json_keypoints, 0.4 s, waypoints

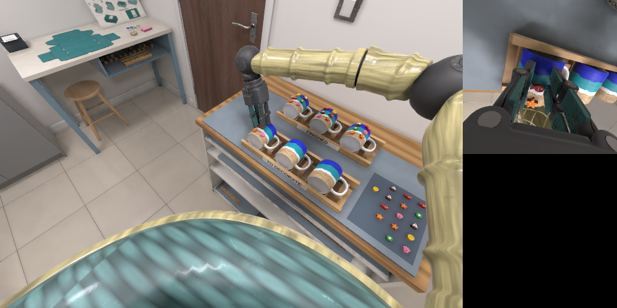R 654 225 917, -9 -37 -92, -19 -91 38, 26. Base. Camera 114 38 1438, 52 31 -80, 52 -86 0
{"arm": {"points": [664.6, 269.0, 1028.0, 658.4, 245.3, 908.3, 649.9, 203.8, 925.7]}, "base": [0.0, 0.0, 0.000]}

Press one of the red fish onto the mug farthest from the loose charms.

{"arm": {"points": [665.3, 273.3, 1038.8, 659.3, 249.7, 919.0, 650.7, 208.1, 936.5]}, "base": [-0.1, 0.0, 0.000]}
